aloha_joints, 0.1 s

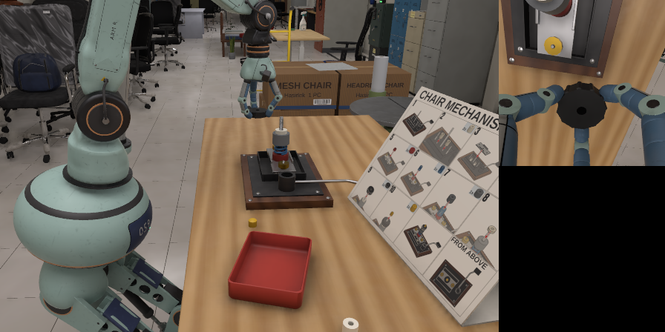R joints -35 1 114 -7 57 -133, 309 214 991, 0 0 -100, -99 15 0, 45, tips 0 -31 146, 26 15 146, -27 15 146. Torso joints 194. Base. Camera 454 -907 1304, -14 91 -39, 99 15 0
[-0.612, 0.011, 1.992, -0.122, 0.993, -2.319, 0.32, 0.000, -0.031, 0.146, 0.026, 0.015, 0.146, -0.027, 0.015, 0.146, 0.194, 0.000, 0.000, 0.000]

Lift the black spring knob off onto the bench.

[-0.710, 0.071, 2.058, -0.140, 0.879, -2.077, 0.21, 0.000, -0.014, 0.139, 0.004, 0.004, 0.136, -0.006, 0.003, 0.136, 0.194, 0.000, 0.000, 0.000]
